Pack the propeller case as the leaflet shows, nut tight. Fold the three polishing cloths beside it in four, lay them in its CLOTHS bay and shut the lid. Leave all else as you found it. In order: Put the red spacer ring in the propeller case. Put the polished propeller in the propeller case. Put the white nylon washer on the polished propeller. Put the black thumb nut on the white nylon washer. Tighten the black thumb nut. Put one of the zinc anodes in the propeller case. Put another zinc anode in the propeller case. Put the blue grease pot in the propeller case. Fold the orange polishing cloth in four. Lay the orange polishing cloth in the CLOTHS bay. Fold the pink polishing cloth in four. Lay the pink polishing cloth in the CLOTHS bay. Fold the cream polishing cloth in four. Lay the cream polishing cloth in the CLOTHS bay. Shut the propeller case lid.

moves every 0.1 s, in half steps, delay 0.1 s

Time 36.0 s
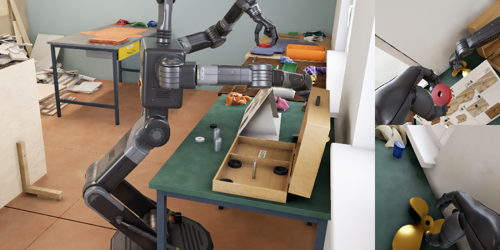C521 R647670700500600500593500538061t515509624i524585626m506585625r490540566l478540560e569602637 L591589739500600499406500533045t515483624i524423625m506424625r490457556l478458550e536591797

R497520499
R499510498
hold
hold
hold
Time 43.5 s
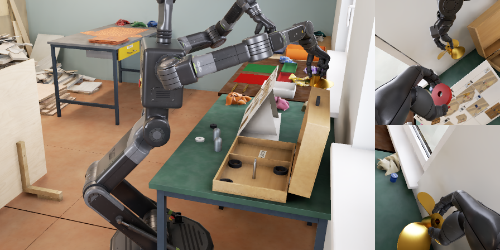C521 R641614698501600500593500537029t515521624i523564625m504567626r490543556l478542551e563572631 L591589739500600499406500533045t515483624i524423625m506424625r490457556l478458550e536591797

R456452470e482472460
R447460465e478474444
R438472458501502502500e474476435
R436478457e474482435
R433480456500504500500e472484436
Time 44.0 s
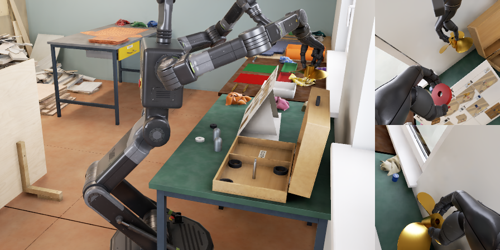C521 R630602691501600500593499536029t515521624i523564625m504567626r490543556l478542551e558565620 L591589738500600499406500533045t515483624i524423625m506424625r490457556l478458550e536591797

R434480457e469486439
R432480458e468486442
R432482458499502503500e467490444
R432480458501504502500e466492447
R432484458m501477488e465494449
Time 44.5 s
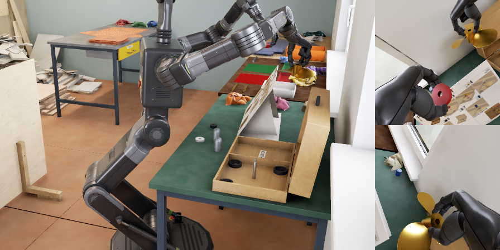C521 R614598680501600501594499534029t515521624i523564625m504567626r490543556l478542551e550562603 L591588738500600499406500533045t515483624i524423625m506424625r490457556l478458550e536591797

R431486463498504501500e466496451
R428490466498506501500e466494458
R427494473498506501500e467496459 Lt500485497m501506498
R423496474501506502500e466498462
R424498476501506502500e467500466
